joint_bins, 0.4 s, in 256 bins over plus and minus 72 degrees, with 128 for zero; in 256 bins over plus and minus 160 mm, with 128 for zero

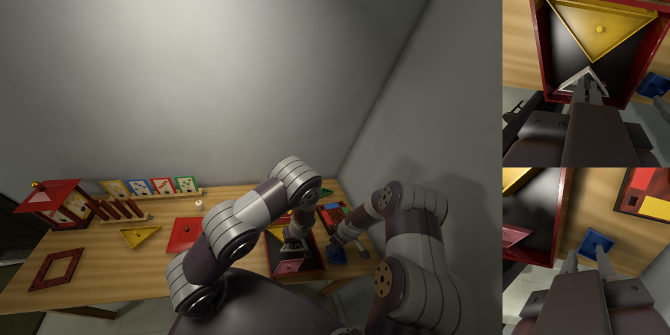R joints 1 41 28 96 1 15 -58, 432 -194 100, 0 1 -100, 83 -55 0, 37. L joints -35 41 20 105 -2 14 63, 355 -17 122, 0 1 -100, 43 -90 -1, 11. Torso joints 770. Base. Camera 18 29 888, 65 27 -71, 38 -92 0

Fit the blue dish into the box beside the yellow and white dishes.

136 131 129 126 127 127 133 101 123 131 127 124 127 130 138 0 128 128 128 128
